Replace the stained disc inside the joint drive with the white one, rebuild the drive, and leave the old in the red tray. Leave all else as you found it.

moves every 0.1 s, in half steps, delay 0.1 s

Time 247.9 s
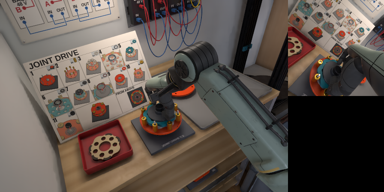C538 R497600361498600503452496587027t522524629i522588630m508552589r487548579e561577268

R500462500
R500452500
R509456505498500499500t500498501i500502501
R533476515t498495505i499505506
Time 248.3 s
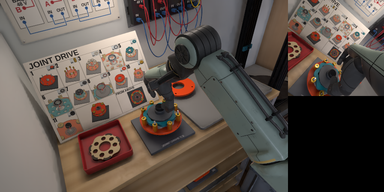C538 R497591361498600504452496587027t522524629i522588630m508552590r487548579e559577271

R559496526
R578506532t499497504
R587506535
R589508536500500500500
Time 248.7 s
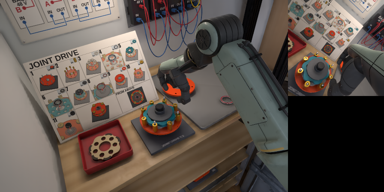C538 R511590367498600503452497587035t520519634i521593636m508552590r487548579e560577272

R589512536
R589518538
R587524537
R585530537501500498500
